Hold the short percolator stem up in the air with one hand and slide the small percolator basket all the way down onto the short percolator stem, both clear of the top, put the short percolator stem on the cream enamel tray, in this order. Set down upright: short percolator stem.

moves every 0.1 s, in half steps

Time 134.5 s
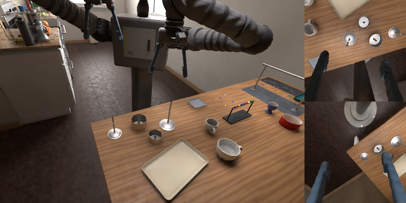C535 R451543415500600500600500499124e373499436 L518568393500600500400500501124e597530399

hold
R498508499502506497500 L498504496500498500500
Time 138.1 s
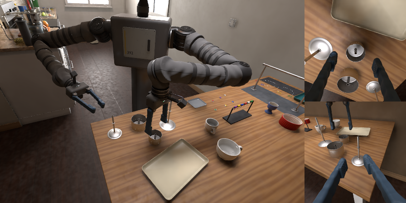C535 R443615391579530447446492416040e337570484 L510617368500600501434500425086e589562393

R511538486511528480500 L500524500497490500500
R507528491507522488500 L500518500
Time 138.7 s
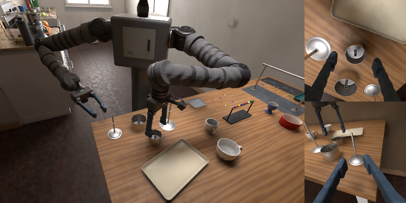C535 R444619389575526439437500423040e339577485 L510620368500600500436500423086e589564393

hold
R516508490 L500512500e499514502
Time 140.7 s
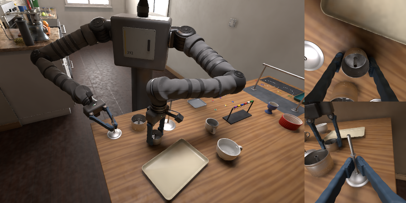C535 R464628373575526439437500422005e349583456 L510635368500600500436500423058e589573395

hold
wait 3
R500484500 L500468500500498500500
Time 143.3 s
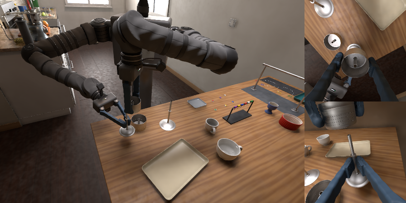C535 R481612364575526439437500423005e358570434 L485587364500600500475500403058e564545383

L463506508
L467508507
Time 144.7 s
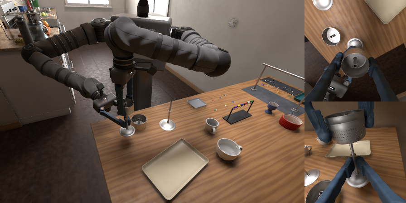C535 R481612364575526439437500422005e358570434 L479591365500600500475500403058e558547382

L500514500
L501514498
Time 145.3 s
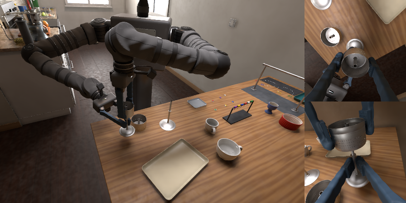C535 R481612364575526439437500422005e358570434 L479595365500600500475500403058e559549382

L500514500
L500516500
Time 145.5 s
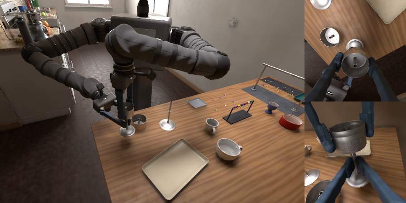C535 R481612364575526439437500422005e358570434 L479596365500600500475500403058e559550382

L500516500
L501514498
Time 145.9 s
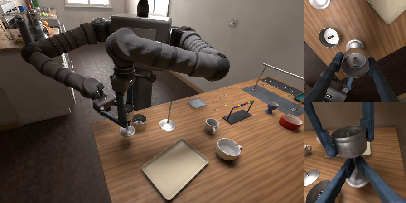C535 R481612364575526439437500423005e358570434 L479598365500600500475500403058e559551382

L500514500
L500514500
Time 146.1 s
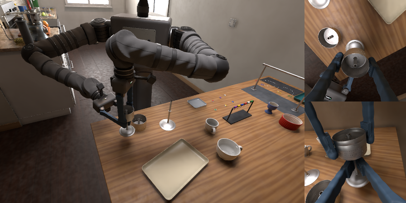C535 R481612364575526439437500422005e358570434 L479599365500600500475500403058e559553382

L500514500
L500514500
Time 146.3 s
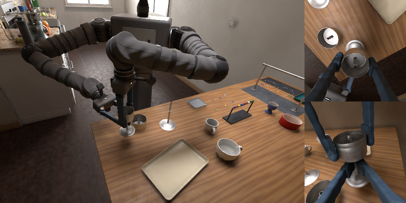C535 R481612364575526439437500422005e358570434 L479601365500600500475500403058e559554382

L500514500
L500510500
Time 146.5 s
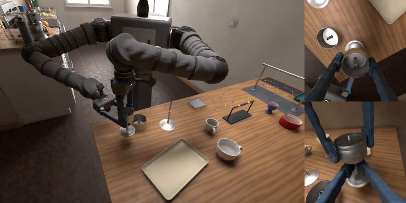C535 R481612364575526439437500423005e358570434 L479602365500600500475500403058e559555382

L500506500
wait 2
L500504500500500500527
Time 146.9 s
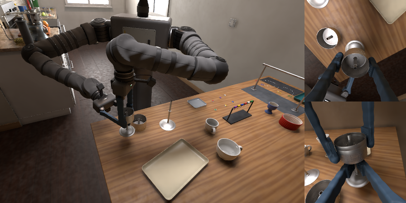C535 R481612364575526439437500423005e358570434 L479602365500600500475500403058e559555382

hold
hold
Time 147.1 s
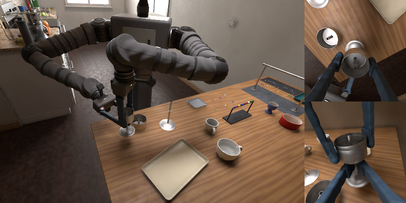C535 R481611364575526439437500422005e358570434 L479602365500600500475500403067e559555382

hold
hold
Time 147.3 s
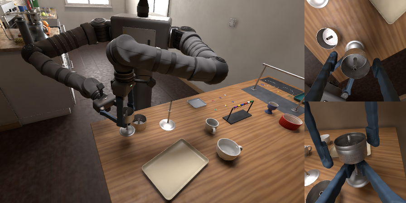C535 R481611364575526439437500422005e358570434 L479602365500600500475500403085e559555382

hold
L500484500
L500460500
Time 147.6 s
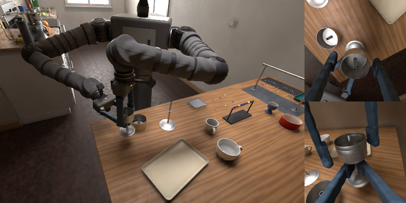C535 R481612364575526439437500422005e358570434 L479602365500600500475500403085e559555382

L502428501
L503404502
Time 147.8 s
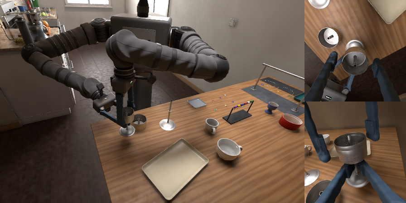C535 R481612364575526439437500422005e358570434 L479597365500600500475500403085e559552382

R509500495 L514392514e506428502
R524500486 L532392528e522434507
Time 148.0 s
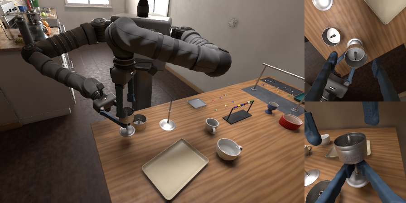C535 R481612364575526439437500422005e358570434 L479591365500600500475500403085e559546382

R546502475 L554408548
R566502466 L572428563
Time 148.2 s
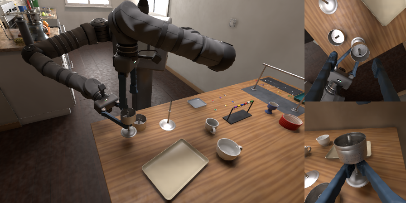C535 R484612362575526439437500422005e361570431 L483581369499600500475500403085e562541383

R582504455 L581450572
R594504450 L582462571
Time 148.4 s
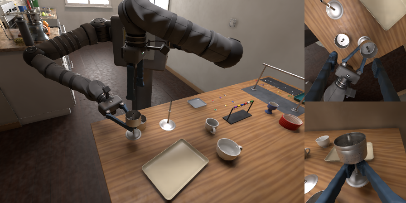C535 R490612359575526439437500422005e366571426 L490576374499600499475499403085e568539384

R602504446 L574470564e573474527
R606504444 L562476554
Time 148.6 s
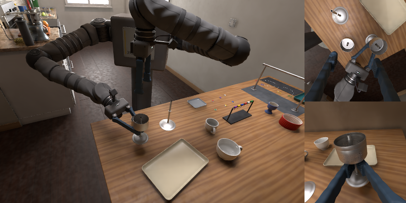C535 R498612354575526439437500422005e373571420 L496573379499600499475499403085e574537386

R607502443 L546484542
R607502443 L527492524
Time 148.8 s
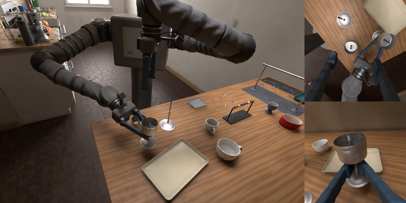C535 R504613351575526439437500422005e381572415 L499572382499600499475499403085e579535388

R607504443
R606506444
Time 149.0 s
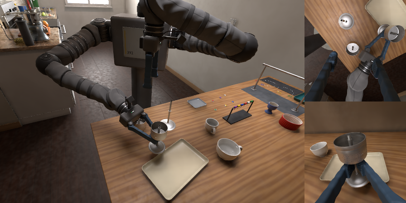C535 R515613345575526439437500422005e390572411 L502571384499600500475500403085e580535389

R601514448
R590528452
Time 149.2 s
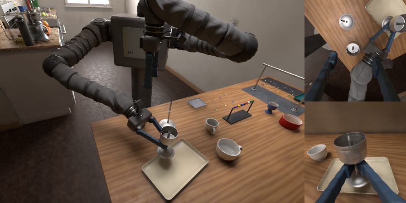C535 R523614340575526439437500422005e399573407 L502571385500600500475500403085e580535389

R570542464
R542552477
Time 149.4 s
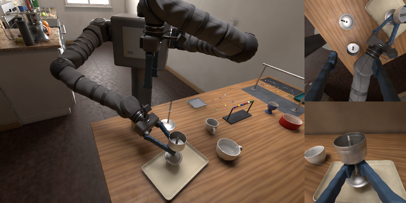C535 R530617337575526439437500422005e407575406 L502571385500600500475500403085e580535389

R520548491
R505534497
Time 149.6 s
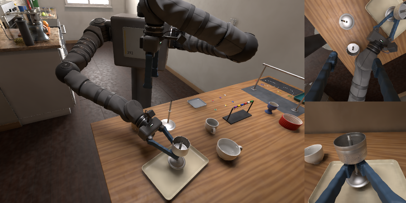C535 R532621335575526439437500422005e410579407 L502571385500600500475500403085e580535389

hold
hold
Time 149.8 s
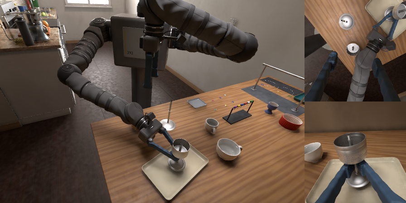C535 R532623335575526439437500422005e410581407 L502571385500600500475500403085e580535389

hold
R500500500
hold
R500504500
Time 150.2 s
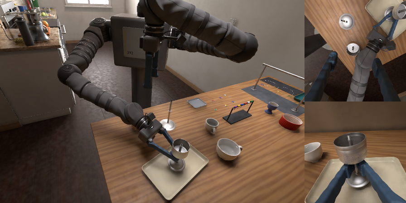C535 R532623335575526439437500422005e410581407 L502571385500600500475500403085e580535389

R500508500
R500512500
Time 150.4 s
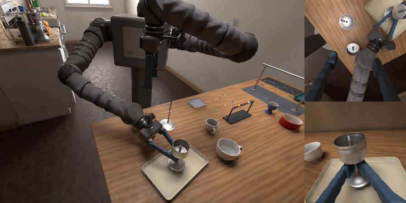C535 R532623335575526439437500422005e411581407 L502571385500600500475500403085e580535389

R500514500
R500514500
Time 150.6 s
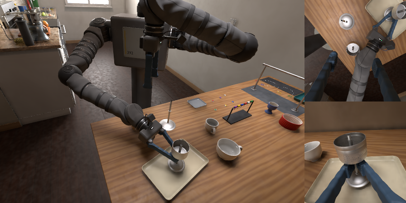C535 R532624335575526439437500422005e411582408 L502571385500600500475500403085e580535389

R500514500
R500510500
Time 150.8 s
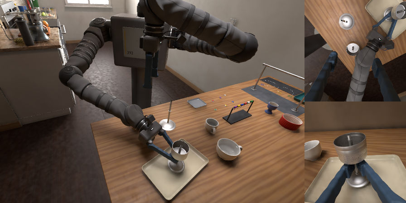C535 R532625335575526439437500423005e411583408 L502571385500600500475500403085e580535389

R500510500
hold
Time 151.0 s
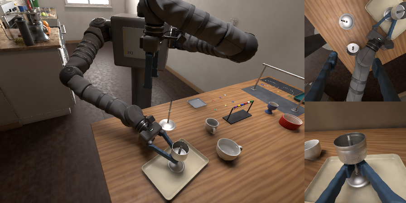C535 R532626335575526439437500422005e411584408 L502571385500600500475500403085e580535389

hold
hold
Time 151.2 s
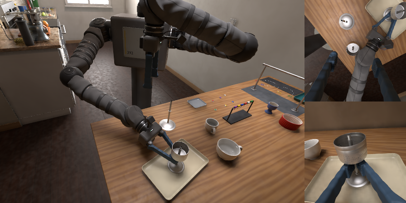C535 R532627335575526439437500422005e411584409 L502571385500600500475500403085e580535389

hold
R500500500500500500540
R500500500500500500540
R500500500500500500540
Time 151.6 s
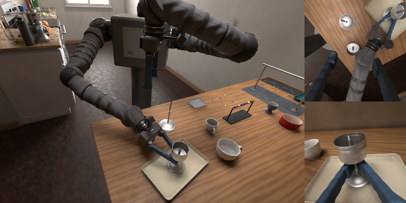C535 R532627335575526439437500423005e411584409 L502571385500600500475500403085e580535389

R500500500500500500540
R500500500500500500540
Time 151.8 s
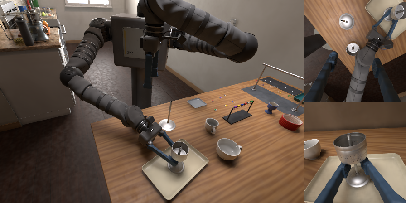C535 R532627335575526439437500423038e411584409 L502571385500600500475500403085e580535389

R500500500500500500524
hold
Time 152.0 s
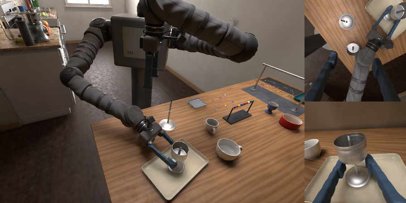C535 R532627335575526439437500423048e411584409 L502571385500600500475500403085e580535389

hold
R490496510
R470490525
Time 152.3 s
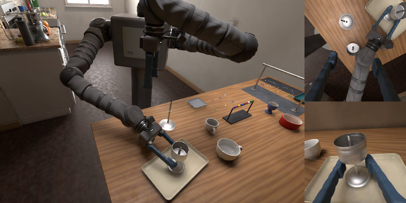C535 R532627335575526439437500422048e411584409 L502571385500600500475500403085e580535389

R445482543
R425474558e408486519
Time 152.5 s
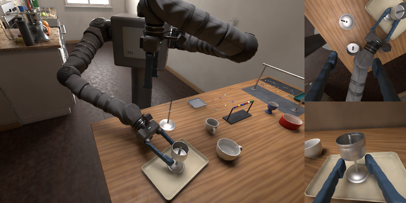C535 R529625338575526439437500423048e406583409 L502571385500600500475500403085e580535389

R419460563
R420442564
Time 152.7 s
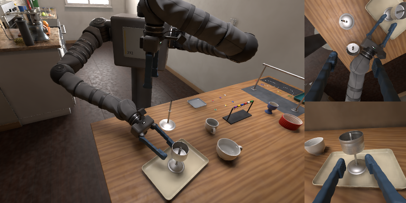C535 R522623344575526439436500423048e398582411 L502571385500600500475500403085e580535389

R429426556
R441416548
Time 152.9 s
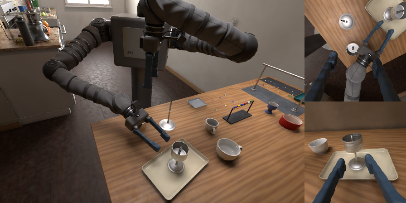C535 R516618348575526439436500423048e391578412 L502571385500600500475500403085e580535389

R456416536
R466426527
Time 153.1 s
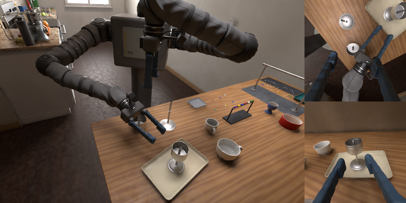C535 R512611352575526439436500423048e385572413 L502571385500600500475500403085e580535389

R477444520
R486466512
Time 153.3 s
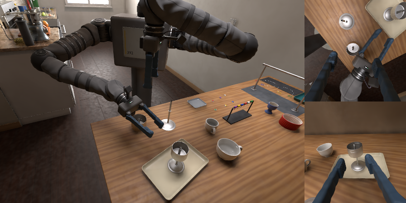C535 R510607353575526439437500423048e382568413 L502571385500600500475500403085e580535389

hold
hold
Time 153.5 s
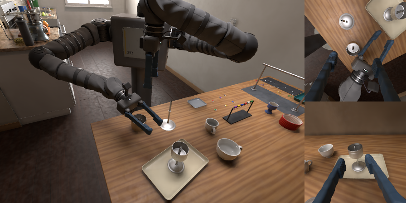C535 R509604354575526439437500423048e381566414 L502571385500600500475500403085e580535389

hold
hold
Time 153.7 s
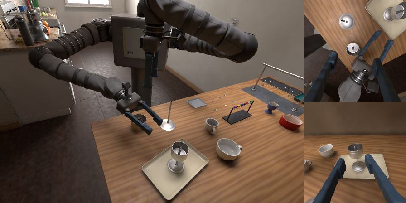C535 R509604354575526439437500423048e381566414 L502571385500600500475500403085e580535389

hold
hold
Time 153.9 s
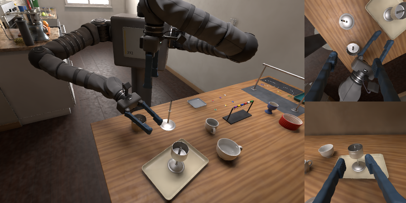C535 R509604354575526439437500423048e381566414 L502571385500600500475500403085e580535389

hold
hold
